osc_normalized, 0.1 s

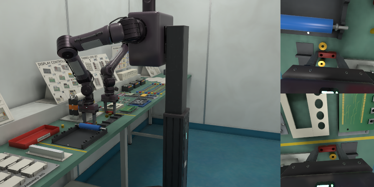R 396 -148 16, 0 0 -100, -100 0 0, 57. L 397 107 16, 0 0 -100, 100 -1 0, 57. Base. Camera -420 1302 525, 37 -90 -22, -93 -38 -1

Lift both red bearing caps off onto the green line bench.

[0.000, 0.000, 0.000, 0.000, 0.000, 0.000, -0.27, 0.000, 0.000, 0.000, 0.000, 0.000, 0.000, -0.27, 0.000, 0.000, 0.000]
